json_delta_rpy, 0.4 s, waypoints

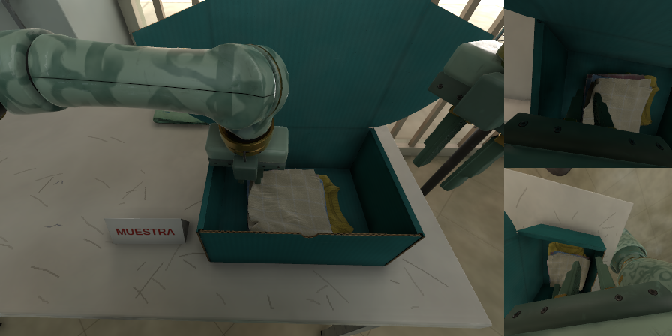R 393 -220 202, -3 8 -100, -91 -41 0, 28. L 477 4 77, 20 -2 -98, -9 -100 0, 19. Base. Head 0 50. Camera 215 0 413, 64 0 -77, 0 -100 0

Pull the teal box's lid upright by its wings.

{"right": {"position": {"x": -0.1, "y": 0.0, "z": 0.0}}, "left": {"position": {"x": -1.0, "y": 4.3, "z": 24.4}, "rotation": {"roll": 0.1, "pitch": 0.0, "yaw": 0.0}, "grip": 0.20}, "base": {"forward": 0.0, "left": -0.1, "turn_left": 0.0}, "head": {"pan": 0.1, "tilt": -0.2}}
